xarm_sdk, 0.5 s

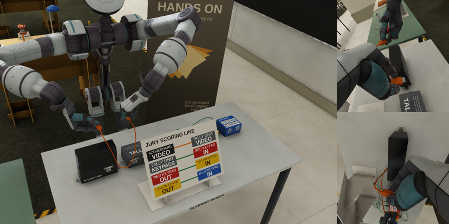R 635 -268 327, 47 86 -21, -13 -17 -98, 0, tips 23 43 153, 25 71 155, 9 56 81. L 629 -92 313, -16 0 -99, -20 98 3, 12, tips 21 -39 154, 30 -74 155, 6 -69 155. Base. Camera 1810 -551 1268, -70 41 -58, 47 88 6
right.set_servo_cartesian([634.8, -268.0, 327.2, -102.4, 1.5, -29.1])
right.set_gripper_position(3)
right.move_thumb(23.3, 42.8, 152.7)
right.move_index(24.6, 71.5, 154.9)
right.move_middle(8.9, 55.7, 80.6)
left.set_servo_cartesian([629.5, -92.2, 312.8, 178.2, -9.1, -167.9])
left.set_gripper_position(88)
left.move_thumb(21.5, -38.9, 153.6)
left.move_index(30.0, -73.9, 155.5)
left.move_middle(6.3, -69.5, 154.8)
base.move(0.0, 0.0, 0.0)

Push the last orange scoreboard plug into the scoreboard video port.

right.set_servo_cartesian([687.4, -261.7, 315.7, -102.6, 1.8, -29.5])
right.set_gripper_position(2)
right.move_thumb(23.9, 46.6, 151.6)
right.move_index(25.2, 67.2, 153.8)
right.move_middle(8.9, 55.7, 80.7)
left.set_servo_cartesian([694.9, -84.1, 232.5, 178.0, -9.6, -167.9])
left.set_gripper_position(0)
left.move_thumb(23.5, -64.0, 144.7)
left.move_index(29.6, -57.0, 148.5)
left.move_middle(6.0, -60.4, 150.7)
base.move(0.0, 0.1, 0.0)
